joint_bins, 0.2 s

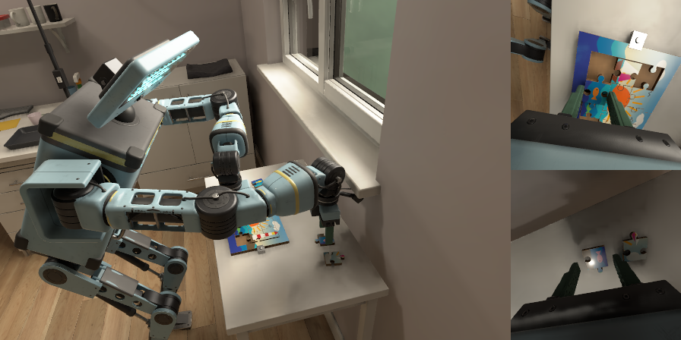R joints 116 13 -82 43 80 -90 28, 691 -170 36, 0 -1 -100, 3 -100 1, 61. L joints 126 3 -100 98 -89 81 13, 426 -58 35, 2 3 -100, 99 16 3, 43. Torso joints 312. Base. Camera 522 -898 743, -2 84 -54, 99 -4 -9

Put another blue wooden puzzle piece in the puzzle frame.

128 128 128 128 128 128 128 140 128 127 128 127 128 128 129 81 128 128 128 128
